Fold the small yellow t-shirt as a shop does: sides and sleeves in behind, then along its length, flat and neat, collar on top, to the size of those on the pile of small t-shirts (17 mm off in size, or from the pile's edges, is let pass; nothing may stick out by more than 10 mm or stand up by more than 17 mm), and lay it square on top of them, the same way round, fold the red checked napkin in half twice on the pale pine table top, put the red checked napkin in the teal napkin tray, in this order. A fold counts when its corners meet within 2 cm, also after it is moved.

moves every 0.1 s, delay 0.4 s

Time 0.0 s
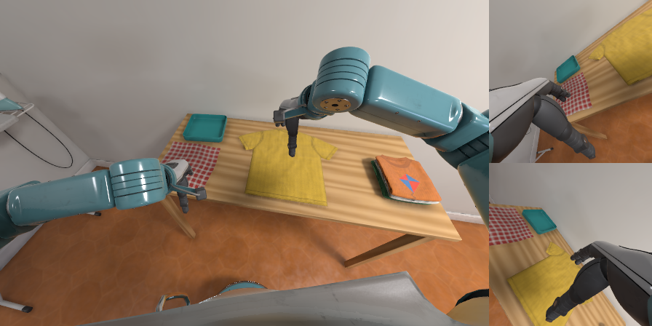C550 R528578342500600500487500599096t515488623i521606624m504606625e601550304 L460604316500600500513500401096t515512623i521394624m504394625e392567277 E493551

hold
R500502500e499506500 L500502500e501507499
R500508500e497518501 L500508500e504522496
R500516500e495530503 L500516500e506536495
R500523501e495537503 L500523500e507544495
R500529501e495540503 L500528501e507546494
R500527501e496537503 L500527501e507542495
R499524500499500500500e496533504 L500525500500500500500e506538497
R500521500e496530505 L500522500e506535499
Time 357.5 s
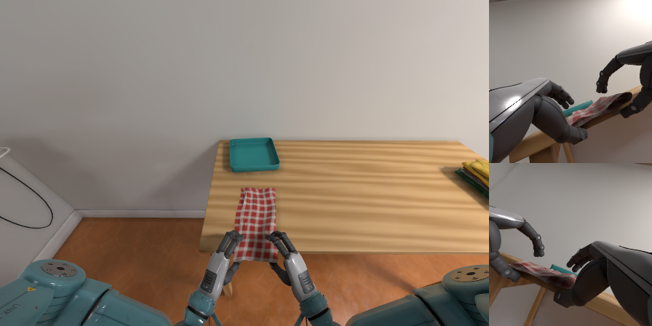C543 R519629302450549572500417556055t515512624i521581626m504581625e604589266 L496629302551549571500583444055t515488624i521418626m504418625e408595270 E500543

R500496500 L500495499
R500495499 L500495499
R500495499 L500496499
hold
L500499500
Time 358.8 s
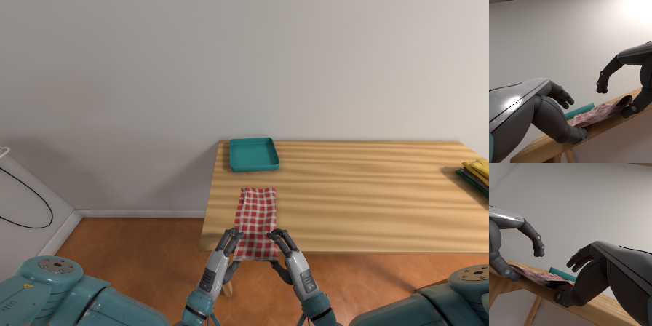C543 R519625302450549572500417556054t515512624i521581626m504581625e606588266 L496625302551548571500583444055t515488624i521419626m504418625e407594271 E500543

R500502498t500504500i500494500m500495500 L500502498t500496500i500506500m500505500
R500502498t500504500i500494500m500495500 Lt500496500i500506500m500505500
Rt500504500i500494500m500495500 L500501499t500496500i500506500m500505500
R500501499t500504500i500494500m500495500 L500501498t500496500i500506500m500505500
R500501498t500504500i500494500m500495500 Lt500495500i500506500m500505500
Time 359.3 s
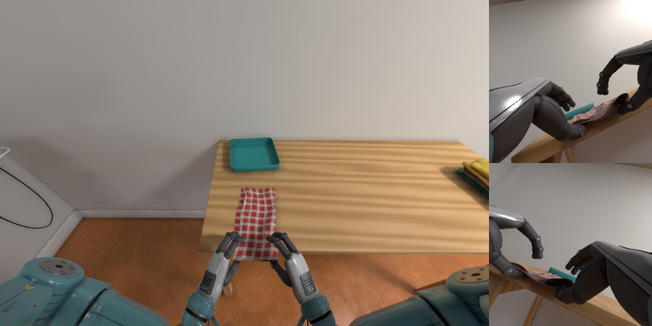C543 R519626301451548573501417555038t515519624i521572626m504572625e605589265 L497626301551548571499583444037t515480624i521429626m504427625e408595270 E500543

R500501498t500505500i500494500m500495500e498499502 L500501499t500495500i500506500m500505500
R500501499t500505500i500494500m500495500 L500501499t500495500i500506500m500505500
R500501499t500505500i500494500m500495500 L500502498t499495500i500506500m500505500
Rt500505500i500494500m500495500 Lt499495500i500506500m500505500
R500501499t500505500i500494500m500495500 L500501499t500495500i500507500m500505500
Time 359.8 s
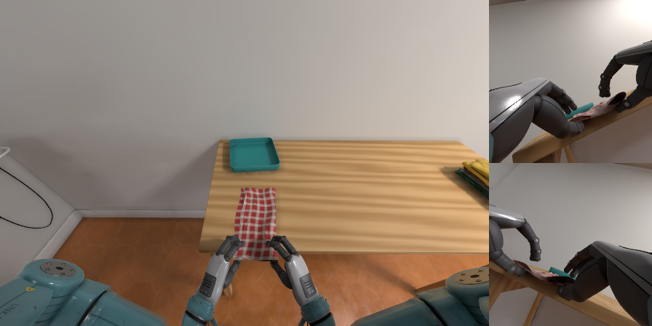C543 R519626300451548573501417556024t515525625i521563626m504565625e604589265 L497626300551548571499583444022t516474625i521438626m504435625e408595270 E500543

R500501499t500505500i500493500m500495500 L500501499t500495500i500507500m500505500
R500502498t500505500i500493499m500495500 L500501498t500495500i500507499m500505500
Rt500505500i500493498m500495500 L500501498t500494500i500507498m500505500
R500501499t499505500m500495500 L500501499t500494500m500505500
R500501499t500506500i500497499m500495500 L500501499t500493500m500505500
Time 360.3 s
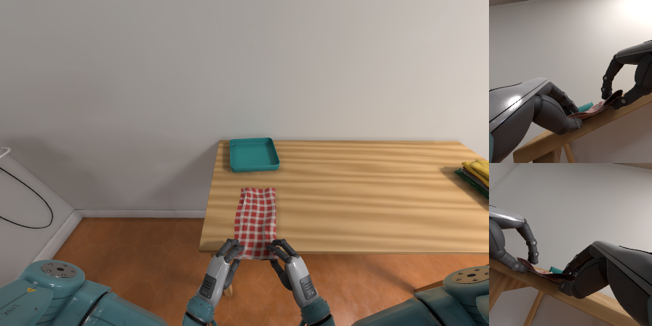C543 R519627299451548573501417556010t516532625i521555626m504558625e604590265 L497627300551548571499583445008t515467625i521446626m504442625e408596270 E500543

Rt500507499m500494499 L500501499t500497499m500506500
Rt500509499 Lt500494498i500502499m500502499
Rt500508498m500497499 Lt501486496i499507498m500503498
Rt501515495i498491497m501495498 Lt502479493i499511495m500505496
Rt502522492i498486495m501492496 Lt502474491i498513494m501507496
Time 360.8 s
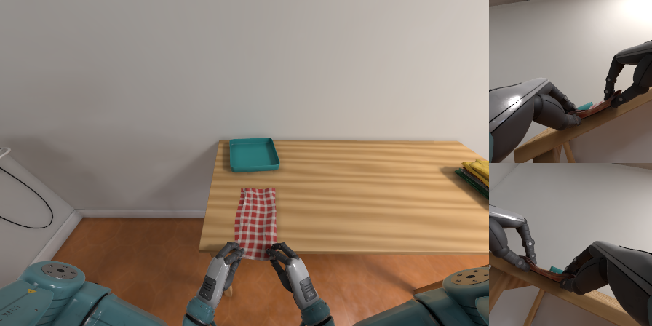C543 R519628299451548573501417556000t515536625i522550625m504551626e604590265 L497628299551548571499583445000t515464626i521450626m504448626e408596269 E500543

Rt502523491i498485494 Lt502476491
Rt502524491
Rm501492496 Lm500506497
Ri493489495
hold
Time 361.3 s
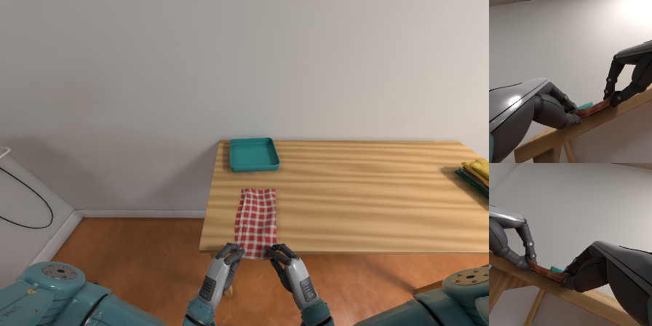C543 R519628299451548573501417555000t515537626i523549625m504550626e604590265 L497628299551548572499583445000t514461625i521450626m504450625e408596269 E500543

hold
Ri501486494
hold
hold
R501495502498500500500 L499496502498500500500
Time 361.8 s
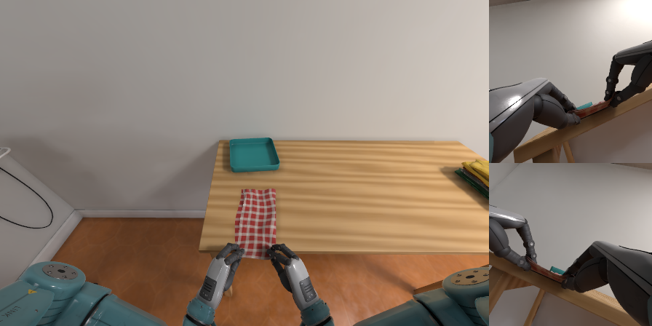C543 R519628299451548573501417556000t511538625i517549625m504550626e604590265 L497628299551548571499583445000t514461625i520450626m504450625e409596269 E500543

R500491503496500500500 L499491503495500500500
R500488504495500500500 L499488504494500500500
R500487504494500500500 L500487505495500500500e495492507
R500488505493500500500 L500487506494500500500e495491508
R501488507491501500500 L500488507492500500500e493490508
R501488508491501500500 L500488508490501500500
R501487508491501500500 L501488508490501500500
